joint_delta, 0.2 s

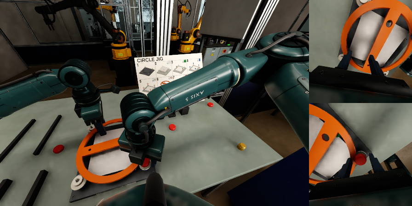R joints 110 7 -99 120 -76 75 -55, 263 32 920, 1 0 -100, -26 -97 0, 51. L joints 84 53 -70 123 95 -105 5, 370 200 953, 0 0 -100, -91 -42 0, 51. Torso joints 324. Base. Head 0 38. Camera 116 0 1264, 79 0 -61, 0 -100 0

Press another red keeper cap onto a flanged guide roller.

R515504525495528519494500 L500500500501500500500500 B500500500
